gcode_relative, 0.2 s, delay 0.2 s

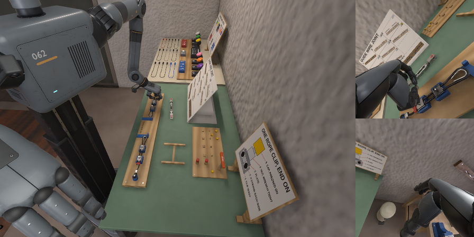R 477 -283 532, 0 0 -100, 100 0 0, 96, tips 17 -13 122, 29 106 123, 6 107 125, -18 107 121. L 105 474 86, -5 20 -98, -90 -44 -4, 0, tips 17 -34 108, 25 -54 109, 6 -44 68, -13 -41 60. Base. Camera 671 -299 794, -34 65 -68, 88 47 2

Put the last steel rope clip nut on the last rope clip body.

T2 G91 G1 X-8.3 Y6.8 Z-8.2 A0.1 B-0.1 C-0.7 S0.0
